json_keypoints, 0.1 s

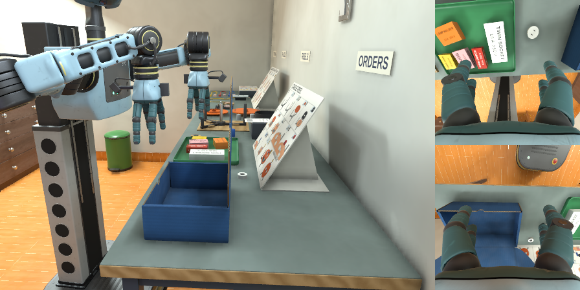R 336 -303 180, 1 2 -100, -11 99 2, 112, tips 19 -66 131, 19 66 131, -19 66 131, -19 -66 131. L 410 -31 183, 0 0 -100, 0 -100 0, 112, tips 19 66 131, 19 -66 131, -19 -66 131, -19 66 131. Base. Camera 608 -1039 379, -13 95 -29, 99 13 1
{"right": {"points": [335.3, -306.4, 300.1, 343.8, -368.9, 178.6, 328.9, -238.1, 181.7], "thumb": [18.6, -65.8, 131.2], "index": [18.6, 65.7, 131.2], "middle": [-18.6, 65.7, 131.2], "ring": [-18.6, -65.7, 131.2]}, "left": {"points": [410.5, -31.5, 303.5, 410.2, -97.0, 183.3, 410.2, 34.7, 183.7], "thumb": [18.6, 66.1, 131.0], "index": [18.6, -66.1, 131.0], "middle": [-18.6, -66.1, 131.0], "ring": [-18.6, 66.1, 131.0]}, "base": [0.0, 0.0, 0.000]}

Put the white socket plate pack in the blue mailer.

{"right": {"points": [330.7, -303.1, 302.4, 337.3, -367.8, 182.0, 325.8, -236.6, 182.9]}, "left": {"points": [410.5, -31.4, 303.9, 410.3, -97.1, 183.8, 410.3, 34.6, 184.0]}}
